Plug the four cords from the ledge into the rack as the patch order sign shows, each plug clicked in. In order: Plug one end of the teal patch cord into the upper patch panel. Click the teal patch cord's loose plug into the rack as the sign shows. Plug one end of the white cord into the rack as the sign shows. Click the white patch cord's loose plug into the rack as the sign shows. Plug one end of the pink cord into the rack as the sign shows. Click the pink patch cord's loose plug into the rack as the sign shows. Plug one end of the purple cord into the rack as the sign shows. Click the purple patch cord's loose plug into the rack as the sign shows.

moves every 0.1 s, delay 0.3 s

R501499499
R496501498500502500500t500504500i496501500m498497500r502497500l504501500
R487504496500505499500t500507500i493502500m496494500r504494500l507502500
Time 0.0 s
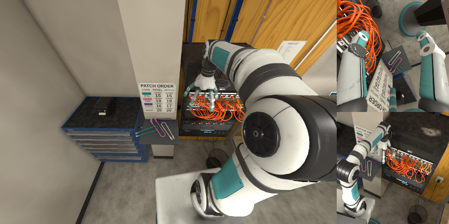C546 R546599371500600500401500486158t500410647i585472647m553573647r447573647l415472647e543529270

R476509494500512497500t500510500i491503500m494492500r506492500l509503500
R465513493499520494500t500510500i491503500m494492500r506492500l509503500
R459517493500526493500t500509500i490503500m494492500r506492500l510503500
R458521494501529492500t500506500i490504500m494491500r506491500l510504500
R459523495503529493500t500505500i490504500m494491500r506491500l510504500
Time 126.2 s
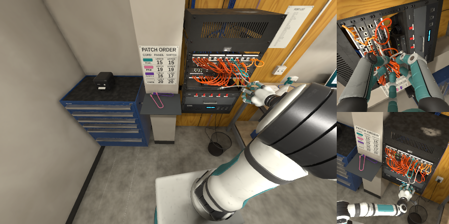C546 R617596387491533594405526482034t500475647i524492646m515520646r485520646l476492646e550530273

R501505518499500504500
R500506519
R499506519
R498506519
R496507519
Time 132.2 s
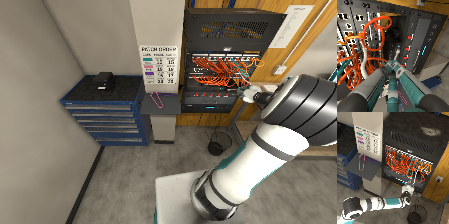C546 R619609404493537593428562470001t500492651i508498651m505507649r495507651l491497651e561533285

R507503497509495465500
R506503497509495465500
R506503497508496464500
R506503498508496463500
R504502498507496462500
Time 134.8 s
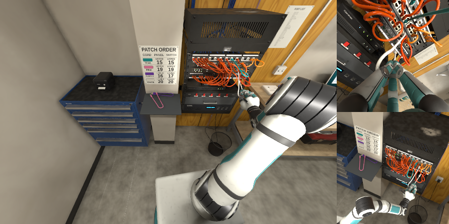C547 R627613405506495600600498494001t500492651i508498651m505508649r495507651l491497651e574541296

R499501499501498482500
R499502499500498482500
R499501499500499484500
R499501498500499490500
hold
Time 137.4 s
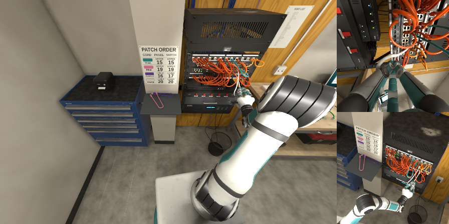C546 R625612410514487598580443481001t500492651i508498651m505508649r495507651l491497651e572542300

hold
hold
R501500498499501496500
R502500498499501492500
R502499498499501491500
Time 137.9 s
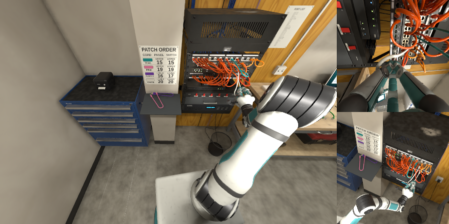C546 R625612410514487598577439480001t500492651i508498651m505508649r495507651l491497651e572542300

R502500498499502491500
R501499498499501494500
hold
hold
hold
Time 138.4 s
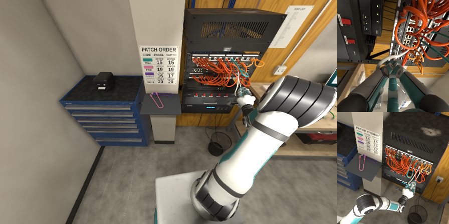C546 R626612410515487598568429480001t500492651i508498651m505508649r495507651l491497651e573542300

hold
R499500498
hold
R499501499
hold
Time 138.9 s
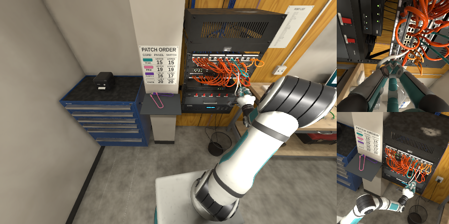C546 R626612410515487598568429480001t500492651i508498651m505508649r495507651l491497651e573542300

R499500498
R499500498
hold
hold
R499499498
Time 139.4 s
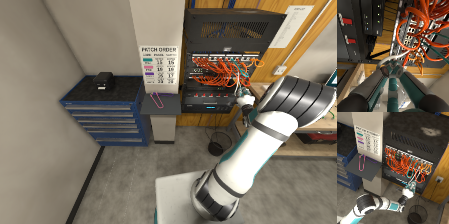C546 R626612410515487598568429480001t500492651i508498651m505508649r495507651l491497651e573542301

hold
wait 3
R499500499
hold
R499499500
hold
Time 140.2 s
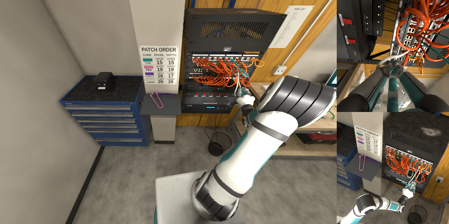C546 R626612410515487598568429480001t500492651i508498651m505508649r495507651l491497651e573542301

hold
hold
hold
hold
R503498498499497500500
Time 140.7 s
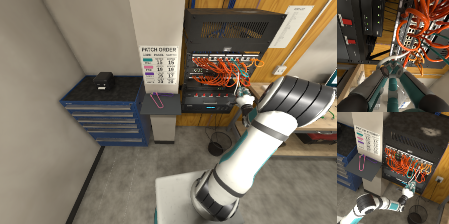C546 R626612411515487598568429480001t500492651i508498651m505508649r495507651l491497651e573542301

R507497497498494500500
R509496497497493500500
R509495497497493500500
R506495498497495499500
R503495498497497499500
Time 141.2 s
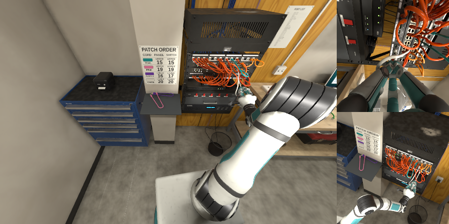C546 R627612410509489599569429485001t500492651i508498651m505508649r495507651l491497651e574542300

R501496499
R500498499499500500500
hold
hold
hold
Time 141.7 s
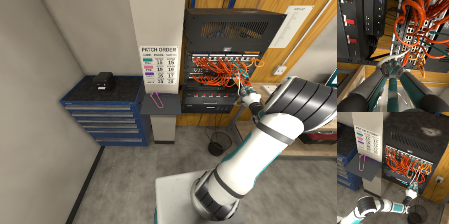C546 R630610410503493600569428493001t500492651i508498651m505508649r495507651l491497651e575542298

R493501499502505500500
R487502499502509500500
R489502498501506499500
R496500497
hold
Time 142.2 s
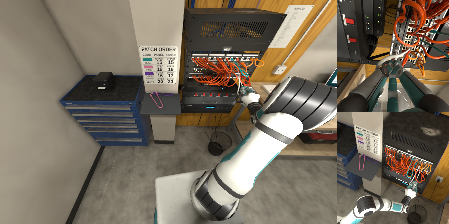C546 R628611410508492599569429489001t500492651i508498651m505508649r495507651l491497651e574542298

hold
hold
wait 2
R501498498499499500500
R503496498498497500500
R503496497498497500500
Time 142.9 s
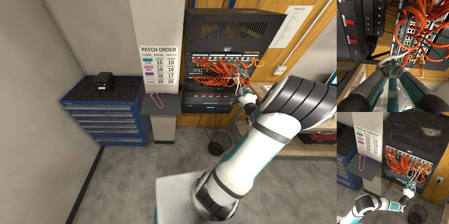C546 R626611410511492599568428486001t500492651i508498651m505508649r495507651l491497651e572541298

R503496497497497500500
R502496498
R502497499499498499500
R501499500499499499500
hold
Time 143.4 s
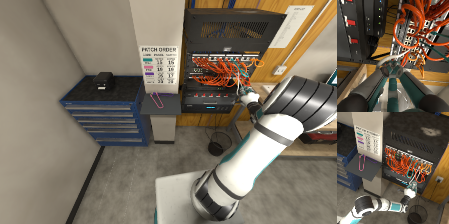C546 R628609410507496600569428492001t500492651i508498651m505508649r495507651l491497651e572540297

R499499499
hold
hold
hold
hold
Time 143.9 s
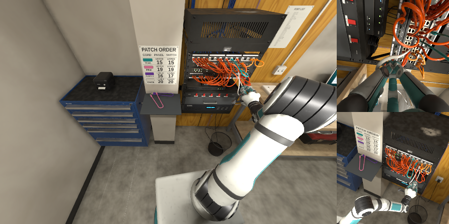C546 R628609410506497600569428494001t500492651i508498651m505508649r495507651l491497651e572540296

R502500499501497503500
R504501499502495506500
R506502499502494507500
R506500499502494505500
R506500499501495501500
R506499499500496496500
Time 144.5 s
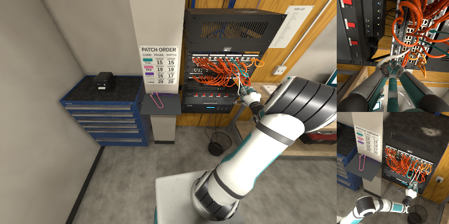C546 R629610410501495600573432496001t500492651i508498651m505508649r495507651l491497651e574541297

R504499498499497496500
hold
hold
hold
hold
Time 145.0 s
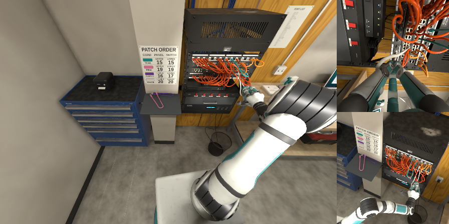C546 R632610410494495600573432501001t500492651i508498651m505508649r495507651l491497651e579544299

R493497499500505499500
R487496498500510498500
R484496498499511497500
R485496499498511498500
R486496500498512498500
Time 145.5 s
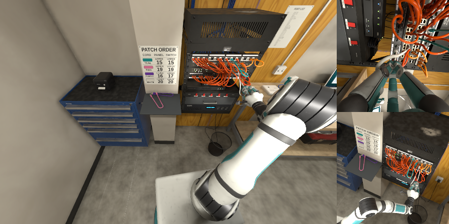C546 R630609410499495600573431498001t500492651i508498651m505508649r495507651l491497651e577543298

R486496500499511498500
R491498499499506499500
hold
hold
hold
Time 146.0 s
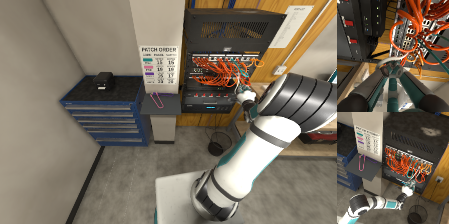C546 R623608410519498598568429485001t500492651i508498651m505508649r495507651l491497651e566537294

hold
hold
hold
R502499498499499496500
R505499497499498492500
R506499497498497491500
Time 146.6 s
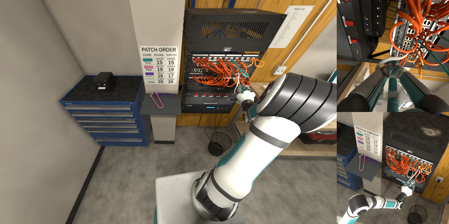C546 R623608410519498598569429485001t500492651i508498651m505508649r495507651l491497651e565537294

R506499498498497491500
hold
R501499498
hold
hold
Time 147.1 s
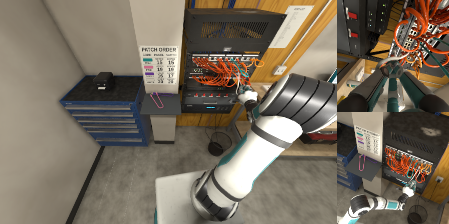C546 R626608410515499599559420490001t500492651i508498651m505508649r495507651l491497651e567537294

hold
hold
R501499499500499499500
R502499499499498499500
R503499498499497500500
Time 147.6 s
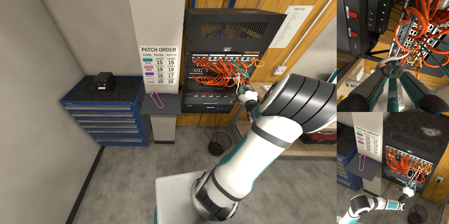C546 R626608410515499599559420490001t500492651i508498651m505508649r495507651l491497651e567538294

R504498498499497500500
R504498499500497500500
R503499500500497500500
hold
hold
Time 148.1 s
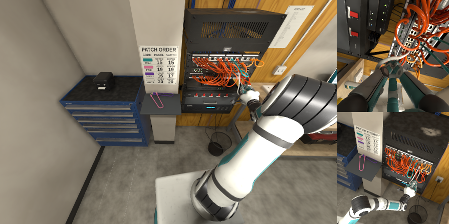C546 R628607410511500599559419494001t500492651i508498651m505508649r495507651l491497651e569538294

hold
hold
hold
R502497499499499498500
R503496500498498496500
R503496501498498494500
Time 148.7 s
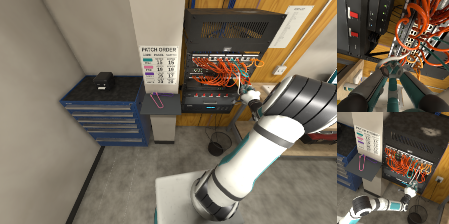C546 R628608410509500600559419495001t500492651i508498651m505508649r495507651l491497651e570538295

R502497503498498493500
R501497503498499494500
R500498503499500495500
R498499503
hold
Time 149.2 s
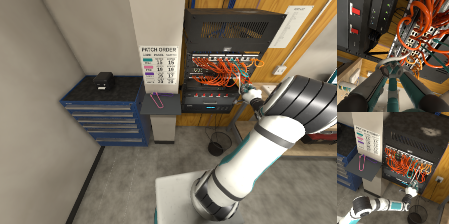C546 R629607411506503600553415499001t500492651i508498651m505508649r495507651l491497651e570539295

R499499501
hold
hold
hold
hold
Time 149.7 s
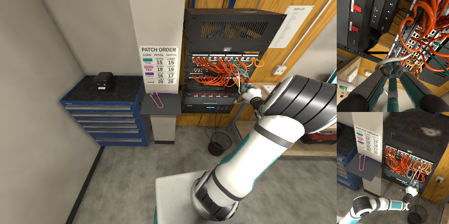C546 R629606412506503600549413500001t500492651i508498651m505508649r495507651l491497651e570539295

R500499502
hold
R499499502
R499498502
hold
R500499502
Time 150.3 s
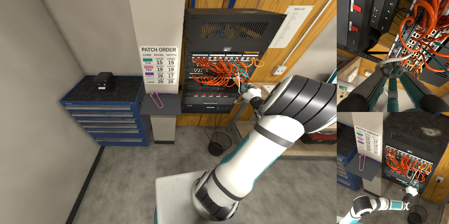C546 R629606413506503600549413500001t500492651i508498651m505508649r495507651l491497651e570539295

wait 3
R500499500t500539471i452515457m476466459r530459456l548515456
R500499499t500521484i475507482m487482479r518476477l528509477
R500499499500500503500t500497494i501499493m504504495r501500492l500500493
R500499498500501508500t500484497i515494496m510511498r490514497l483494497
R500499496501501518500t500482497i521492497m512514501r488517497l480493497
R500499493502501527500t500485497i516494498m512514503r490515497l484495497
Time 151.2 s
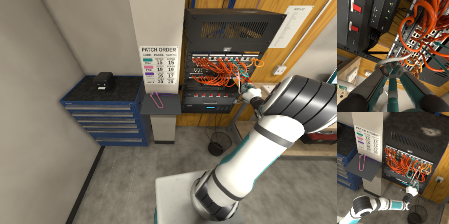C546 R630606413506503600549413500002t500492651i508499651m505508648r494508652l491498651e570539295

R500499493502501532500t500493496i506498500m510512503r497505499l495498499
R500499495502501535500t500497497m507509502r501499500l501500500
R500499498502501536500i498501501l503501501
R500499498502501536500t500501500m501503501
R500499497502501536500t500502501m499500501
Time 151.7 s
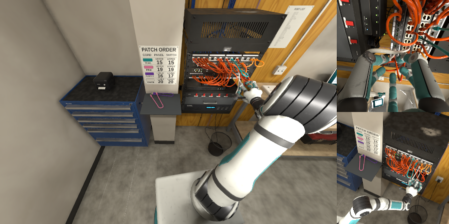C546 R630606412506503600578437497039t500471645i525492646m516521646r484522645l474491646e570539294

R500499497502501536500t500503501m497499501
R500499497502502535500t500504501m497498501
R500499498502502535500t500504501m497499500
R500499498503502536500m497499500
R500499498503501536500t500503501m497499500
